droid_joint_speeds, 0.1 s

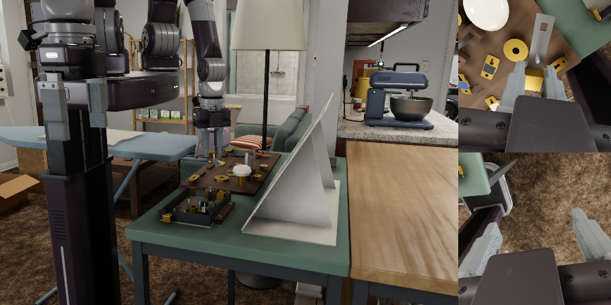R joints 66 17 12 122 1 30 -67, 189 -478 248, 1 1 -100, 0 -100 -1, 94. L joints -44 11 68 82 -2 20 -13, 288 -25 101, 0 2 -100, -85 -53 -1, 25. Torso joints 868. Base. Camera 532 -983 352, -19 95 -25, 98 20 1

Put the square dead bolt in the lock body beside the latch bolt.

[0.00, 0.00, 0.00, 0.00, 0.00, 0.00, 0.00, 0.00, -0.50, 0.79, -0.40, -0.77, 0.15, 0.40, -1.12, 1.00, 0.000, 0.000, 0.000, 0.00]
